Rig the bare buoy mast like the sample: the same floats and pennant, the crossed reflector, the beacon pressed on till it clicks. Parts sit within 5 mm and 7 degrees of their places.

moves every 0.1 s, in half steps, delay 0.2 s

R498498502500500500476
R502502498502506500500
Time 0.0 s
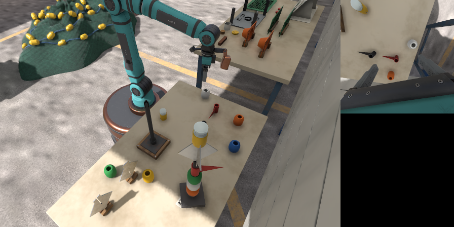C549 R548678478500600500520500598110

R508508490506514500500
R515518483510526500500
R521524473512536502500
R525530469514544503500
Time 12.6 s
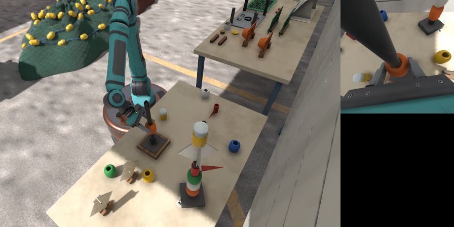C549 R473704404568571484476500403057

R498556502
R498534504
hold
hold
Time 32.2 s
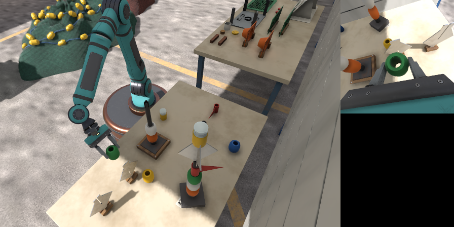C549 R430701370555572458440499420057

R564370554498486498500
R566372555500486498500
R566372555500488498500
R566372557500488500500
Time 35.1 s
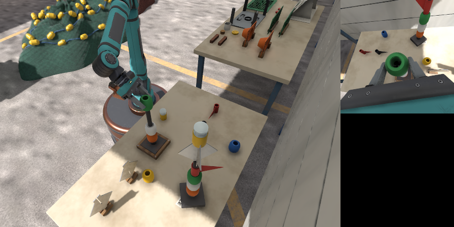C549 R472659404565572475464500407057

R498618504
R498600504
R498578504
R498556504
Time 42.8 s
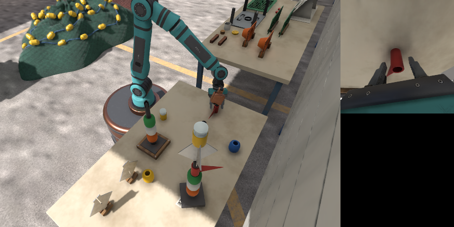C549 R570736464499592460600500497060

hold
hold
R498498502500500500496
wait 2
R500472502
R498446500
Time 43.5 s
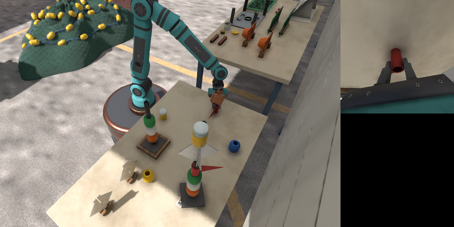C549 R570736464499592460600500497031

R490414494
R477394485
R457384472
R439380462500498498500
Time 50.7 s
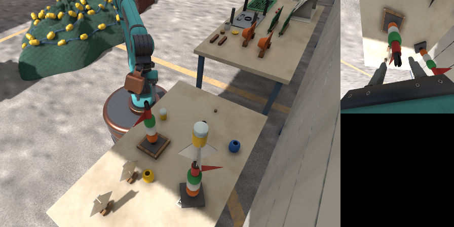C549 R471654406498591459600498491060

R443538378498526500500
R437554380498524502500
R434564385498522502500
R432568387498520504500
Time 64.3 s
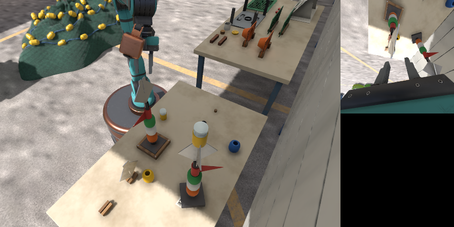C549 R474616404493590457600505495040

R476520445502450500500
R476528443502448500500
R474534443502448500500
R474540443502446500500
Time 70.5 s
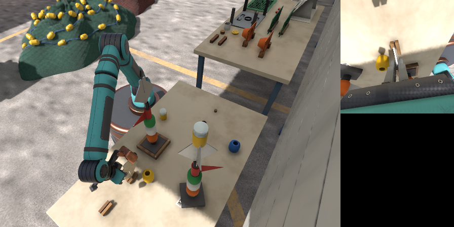C549 R441720351525590535419500558003

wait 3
R498472502
R500444502500502500500
R502410506500510500500
R508388512500518500500
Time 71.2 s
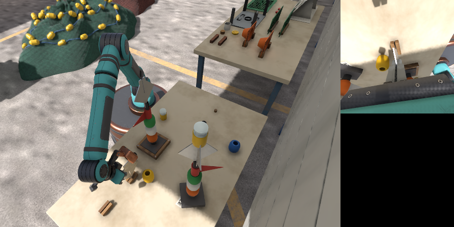C549 R441720351525590535419500558002

R513372521498528500500
R519362531498536498500
R525356539498540498500
R526354543498544498500
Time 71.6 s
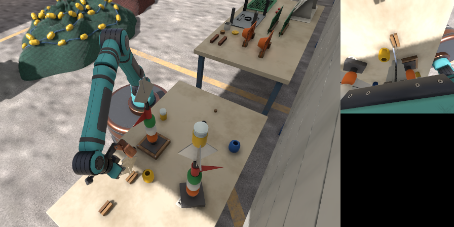C549 R442705352527591533423500564002

R530354547498544498500
R530356549498544498500
R532358551496542498500
R530358553496542498500
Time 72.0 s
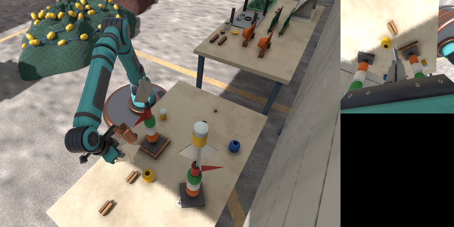C549 R446684358534591525439501579002

R530358555498542498500
R530358555498544498500
R530360555498544496500
R532360555498544496500
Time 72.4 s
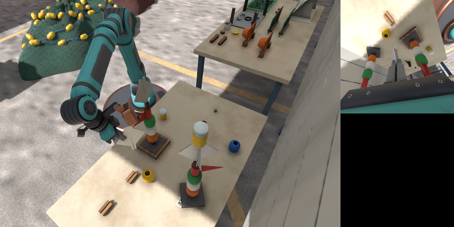C549 R451663365539591515459503591002

R530360557496544496500
R530360559496544498500
R530360559496544496500
R530360561498544496500
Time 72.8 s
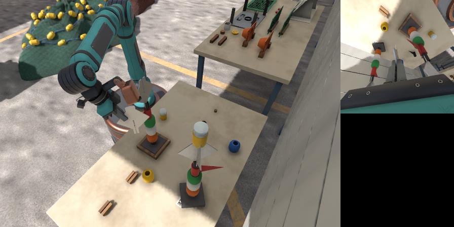C549 R456639374543590503484504599002

R530362561498544496500
R528362565498544496500
R527366569498546496500
R525368573498548496500
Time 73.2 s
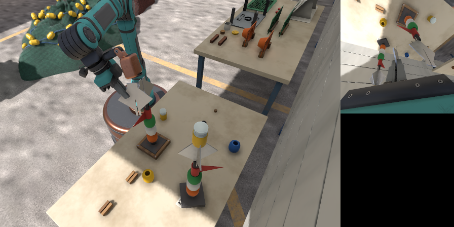C549 R461618383543590492507505600002

R523378579500550496500
R519394583502550496500
R511422586506550498500
R505452584508548500500
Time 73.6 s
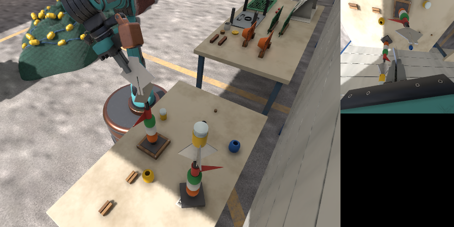C549 R465601392542589482529505596002

R501488568510540500500
R498510550510530500500
R497518528506520500500
hold
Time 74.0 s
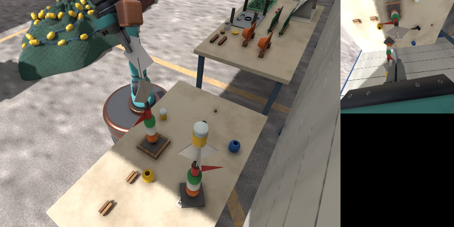C549 R467592404537590475552502585002

R498504508
hold
R498498504500500500500
hold
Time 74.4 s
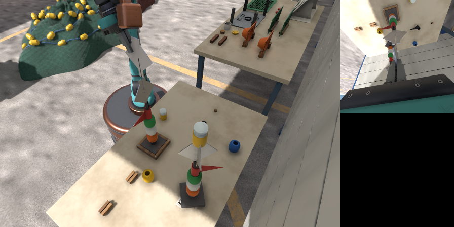C549 R467595407534591475559500580002

hold
R496506508
R492516512500498500500
R492524512
R494532508
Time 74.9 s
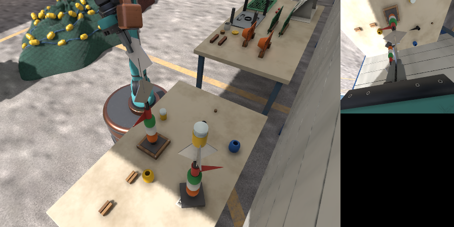C549 R466596408534591475559500581002

R496544504
R498556502
R498570504
R498580504
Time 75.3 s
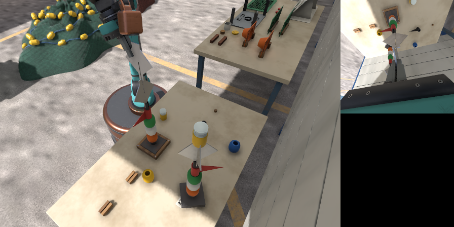C549 R466601409534591475559500581002

R498578504
R498568504
R498560502
R498556502
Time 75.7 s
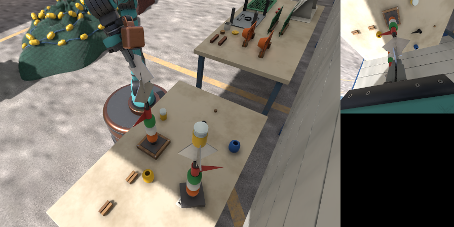C549 R466613409534591475559500581002

R498558504
R498562504
R498562504
R498558502
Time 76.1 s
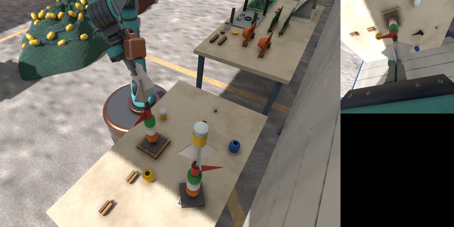C549 R466622409534591475559500581002

R498554502
R498550502
R498546504
R498540504
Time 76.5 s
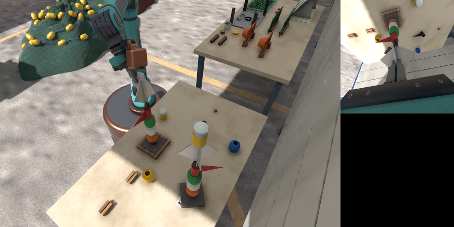C549 R466631409535591475559500581002

R498528504
hold
hold
hold
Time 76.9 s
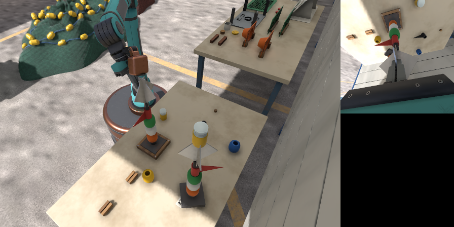C549 R466638409534590475559500581002

R498500502502500500538
hold
hold
hold
hold
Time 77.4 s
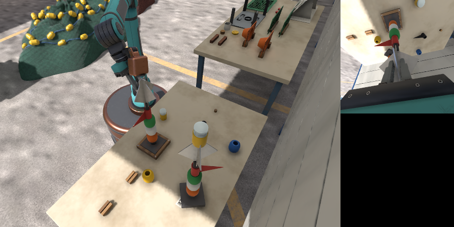C549 R466638409535591475559500581028

hold
hold
R490476510
R481452515
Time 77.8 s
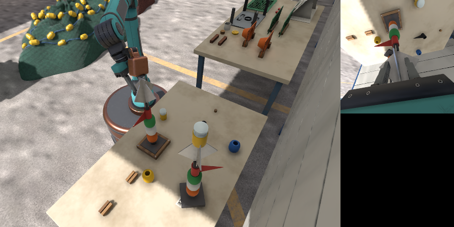C549 R466638409534591476559499581040

R471428525498498500500
R463426533498494502500
R452462550498484502500
R445508566500472504500
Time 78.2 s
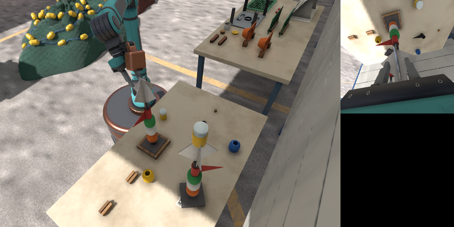C549 R463631411535591476558500581040

R447562578500464504500
R459598581500460506532
R479620575502458504500
R499630570502458504500
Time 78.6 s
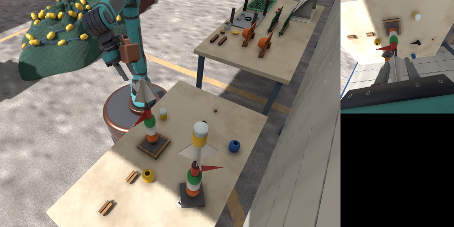C549 R456633420536591480547501588040

R518634565502458502500
R530636561502458502500
R540636558502458502500
R544634556502456502500
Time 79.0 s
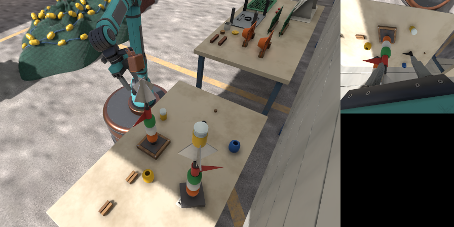C549 R456653430538592488526502597072

R548634554502456500500
R550632552500456500500
R552634550500458500500
R552634550500458500500
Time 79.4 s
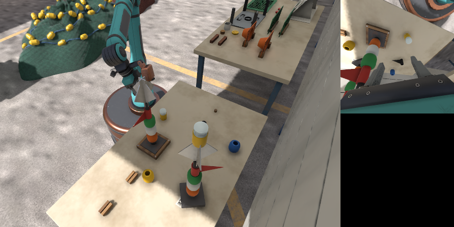C549 R463674438538592498503501600072

R552634550502458502500
R550634548502458502500
R546632546502458502500
R542626542502462500500
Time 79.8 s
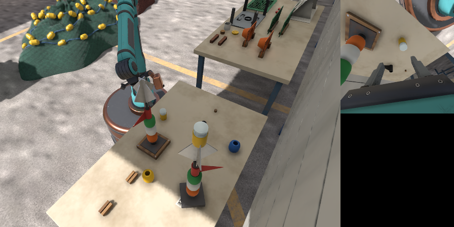C549 R472697447537593508478500598072

R533608533500468500500
R525586523500474500500
R513554515
R506528508
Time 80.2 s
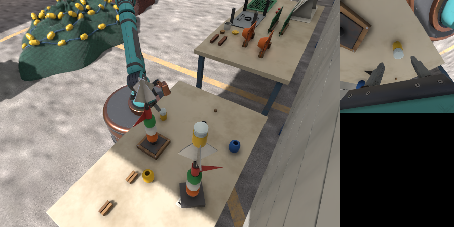C549 R478713452534593514462500593072

hold
hold
hold
hold
